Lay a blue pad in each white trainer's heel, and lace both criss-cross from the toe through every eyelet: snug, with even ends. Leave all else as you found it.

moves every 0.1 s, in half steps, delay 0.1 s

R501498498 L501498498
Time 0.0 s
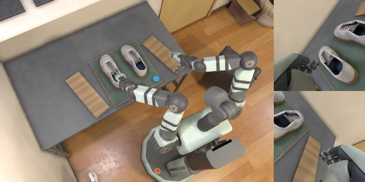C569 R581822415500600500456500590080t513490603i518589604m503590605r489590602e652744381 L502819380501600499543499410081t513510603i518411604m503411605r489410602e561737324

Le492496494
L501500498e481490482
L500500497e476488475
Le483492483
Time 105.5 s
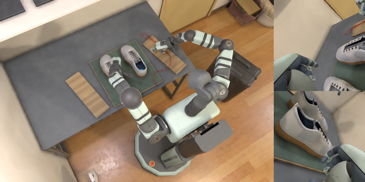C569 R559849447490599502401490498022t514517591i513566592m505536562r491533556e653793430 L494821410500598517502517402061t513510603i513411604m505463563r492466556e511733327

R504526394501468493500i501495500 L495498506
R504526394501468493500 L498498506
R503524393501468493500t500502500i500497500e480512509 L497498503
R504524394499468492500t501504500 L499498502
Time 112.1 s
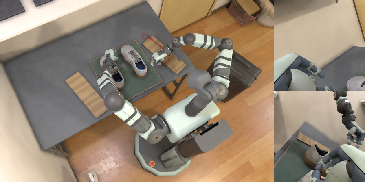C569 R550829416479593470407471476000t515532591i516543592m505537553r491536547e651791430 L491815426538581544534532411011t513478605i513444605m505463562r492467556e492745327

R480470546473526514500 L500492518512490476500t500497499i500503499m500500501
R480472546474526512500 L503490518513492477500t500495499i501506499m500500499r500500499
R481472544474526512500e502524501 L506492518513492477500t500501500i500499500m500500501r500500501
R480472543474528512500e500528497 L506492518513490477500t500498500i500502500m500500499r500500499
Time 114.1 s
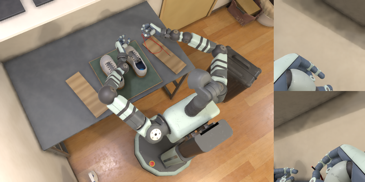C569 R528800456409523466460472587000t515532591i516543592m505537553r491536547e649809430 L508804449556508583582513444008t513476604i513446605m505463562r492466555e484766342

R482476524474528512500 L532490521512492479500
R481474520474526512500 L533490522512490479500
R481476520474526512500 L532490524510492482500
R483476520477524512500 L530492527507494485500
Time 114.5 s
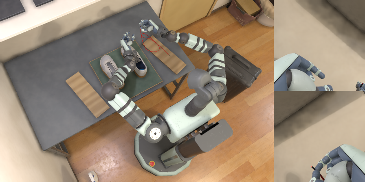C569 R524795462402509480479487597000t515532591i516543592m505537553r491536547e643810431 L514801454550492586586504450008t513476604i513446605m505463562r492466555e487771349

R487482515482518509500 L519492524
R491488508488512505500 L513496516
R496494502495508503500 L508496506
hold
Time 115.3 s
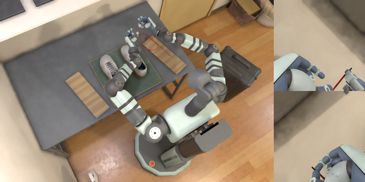C569 R521791466400500495495500600000t515532591i516543592m505537553r491536547e637810432 L519800460547486587588500452008t513476604i513446605m505463562r492466555e490774354

hold
hold
L500498497
R500498497
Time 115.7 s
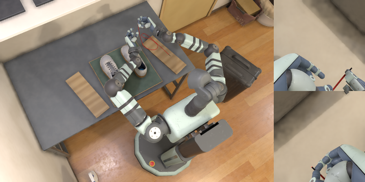C569 R521791466400500495495500600000t515532591i516543592m505537553r491536547e637810432 L519800460547486587588500452008t513476604i513446605m505463562r492466555e490774354

hold
hold
hold
L506496502
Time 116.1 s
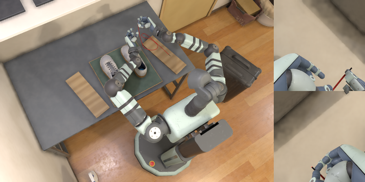C569 R521791466400500495495500600000t515532591i516543592m505537553r491536547e637810432 L519800460547486587588500452008t513476604i513446605m505463562r492466555e490774354

L514492509
L523490519
L528488526
L521490525
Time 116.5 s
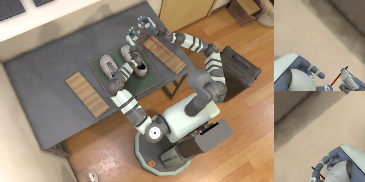C569 R521791466400500495495500600000t515532591i516543592m505537553r491536547e637810432 L522799462547486587588500452008t513476604i513446605m505463562r492466555e492774355

L513492519
L506496508
hold
hold
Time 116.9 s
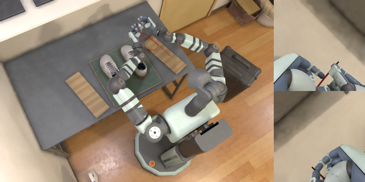C569 R521791467400500495495500600000t515532591i516543592m505537553r491536547e637810432 L525798467547486587588500452008t513476604i513446605m505463562r492466555e494776358

hold
hold
hold
hold
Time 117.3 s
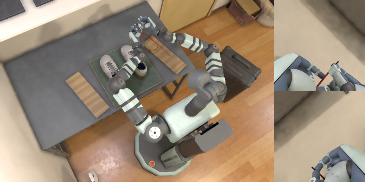C569 R521791466400500495495500600000t515532591i516543592m505537553r491536547e637810432 L525798466547486587588499452008t513476604i513446605m505463562r492466555e494776358

Lt500500501
hold
hold
Lt500497500i501504500
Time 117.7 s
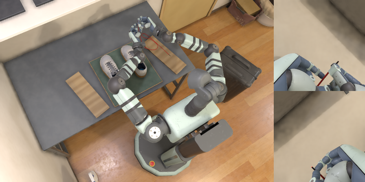C569 R521791466400500495495500600000t515532591i516543592m505537553r491536547e637810432 L525798466547486587588499452008t513476605i513446605m505463562r492466555e494776358

Lt500493499i501505500
Li501506500
Lt500494500i500506500
Lt500496500i500505500
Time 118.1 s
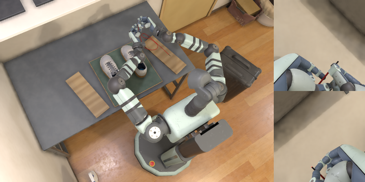C569 R521791466400500495495500600000t515532591i516543592m505537553r491536547e637810432 L525798466547486587588499452001t513471604i514450606m505463562r492466555e494776358

Lt500496500i501506500
Lt500495500i501506499
Lt500495500i501506499
Lt500494499i501506498
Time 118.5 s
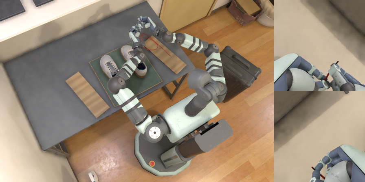C569 R521791466400500495495500600000t515532591i516543592m505537553r491536547e637810432 L525797466547486587588499452000t513466605i514456606m505463562r492466555e494776358

Lt500493499i500503499
Lt501492497i501507498m500500499r500500499
Lt501490497i501508498m500500497r500500497
hold
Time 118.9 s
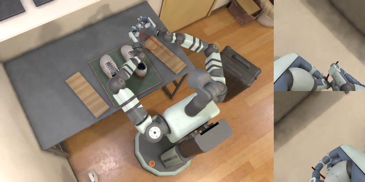C569 R521791466400500495495500600000t515532591i516543592m505537553r491536547e637810432 L525797466547486587588499452000t512466606i514457606m505463562r492466555e494776358

Lm500500497
Lm500500497r500500498
Lr500500498
Lm500500498r500500498
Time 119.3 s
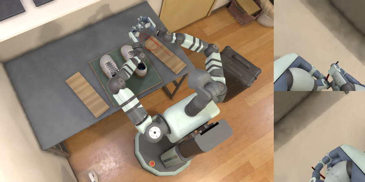C569 R521791466400500495495500600000t515532591i516543592m505537553r491536547e637810432 L525797466547486587588499452000t513466606i514457605m505463559r492466553e494776358

Lm500500498r500499498
hold
hold
hold
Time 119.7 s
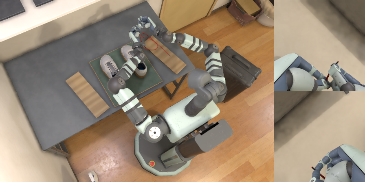C569 R521791466400500495495500600000t515532591i516543592m505537553r491536547e637810432 L525797466547486587588499452000t513466606i514457605m505463556r492465550e494776358

R508498496t501507497e501508498
R515498497t500502498i500500498m500500502r500499503
R527498499t500495499i499508499m500499504r500497506
R534500500501498498500t500491500i499512499m500499508r500499505 L498498496502500501500
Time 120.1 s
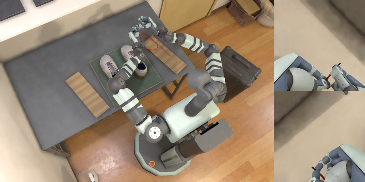C569 R522791466400500495495500600000t515532591i516543592m505537553r491536548e638811431 L525798466547486587588499452000t513466606i514457605m505463556r492465550e494776358

R539508503511490493500t500490501i499512500r500499505 L494506492499502504500
R535516505522482489500t500494501i499506501r500500504 L490516487495504509500
R526522509526480488500t500498500m500500502 L479532478492508516500
R518524507529478487500 L470544470488510524500
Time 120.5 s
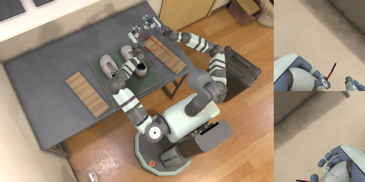C569 R529792467401503490490495599009t514524591i515555591m505536561r492534554e646810430 L524799466548488587587501451000t513466606i514457605m505463556r492465550e494775357

R509522505530476486500 L462554464487512528500
R509522505530476486500 L462556461486512530500
R509522505530476486500 L462552464485512531500
R511524506527478486500 L463548467483512530500
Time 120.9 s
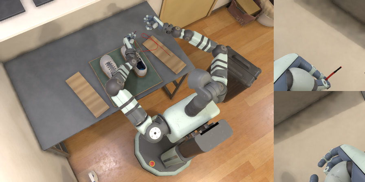C569 R533798469405518475471475592010t515523591i514556592m505536562r492534556e650809430 L517811459556507583582513444000t513466606i514457605m505463556r492465550e491773354

R511522506529478487500 L460542470483514530500
R507522504530478486500 L460538473484514528500
R506524502530476486500 L459532474485514531500
R504522501528476485500 L459530477485512531500
